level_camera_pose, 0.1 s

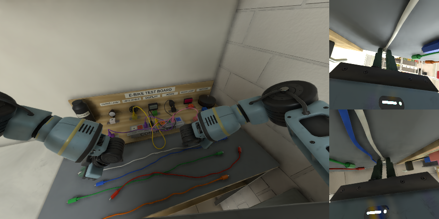R 248 506 361, 70 62 35, -44 -1 90, 12. L -347 506 189, -77 63 -12, 16 1 -99, 12. Base. Head -4 40. Camera 523, 0 64 77, 100 0 0
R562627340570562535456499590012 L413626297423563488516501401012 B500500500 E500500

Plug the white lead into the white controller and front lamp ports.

R562624340569564534458498590000 L413624297425565489517503402000 E500499
